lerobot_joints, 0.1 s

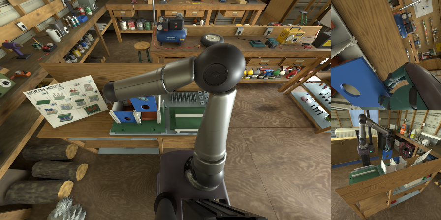R joints -16 27 51 101 -70 82 78, 425 263 321, 6 -48 -87, 100 4 4, 0, tips 15 38 124, 23 54 125, 9 53 125, -9 41 58, -19 36 59. Torso joints 795. Base. Head 0 56. Camera 13 155 808, 56 0 -83, 0 -100 0
{"j1.pos": -15.5, "j2.pos": 27.2, "j3.pos": 51.1, "j4.pos": 100.7, "j5.pos": -70.2, "j6.pos": 81.8, "j7.pos": 77.9, "grip.pos": 0, "thumb_x.pos": 15.2, "thumb_y.pos": 38.5, "thumb_z.pos": 123.8, "index_x.pos": 22.9, "index_y.pos": 53.7, "index_z.pos": 124.9, "middle_x.pos": 9.0, "middle_y.pos": 53.4, "middle_z.pos": 125.1, "ring_x.pos": -9.4, "ring_y.pos": 41.2, "ring_z.pos": 57.6, "little_x.pos": -19.4, "little_y.pos": 35.9, "little_z.pos": 58.8, "t1.pos": 794.7, "forward.pos": 0.0, "left.pos": 0.0, "turn_left.pos": 0.0, "pan.pos": 0.0, "tilt.pos": 56.0}

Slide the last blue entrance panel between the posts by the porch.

{"j1.pos": -15.9, "j2.pos": 27.8, "j3.pos": 50.8, "j4.pos": 100.8, "j5.pos": -70.5, "j6.pos": 81.3, "j7.pos": 78.8, "grip.pos": 0, "thumb_x.pos": 18.2, "thumb_y.pos": 64.9, "thumb_z.pos": 111.2, "index_x.pos": 20.4, "index_y.pos": 40.8, "index_z.pos": 119.2, "middle_x.pos": 5.3, "middle_y.pos": 39.7, "middle_z.pos": 118.2, "ring_x.pos": -9.6, "ring_y.pos": 40.4, "ring_z.pos": 58.0, "little_x.pos": -18.7, "little_y.pos": 35.9, "little_z.pos": 59.0, "t1.pos": 794.7, "forward.pos": -0.1, "left.pos": -0.1, "turn_left.pos": 0.0, "pan.pos": 0.0, "tilt.pos": 56.0}
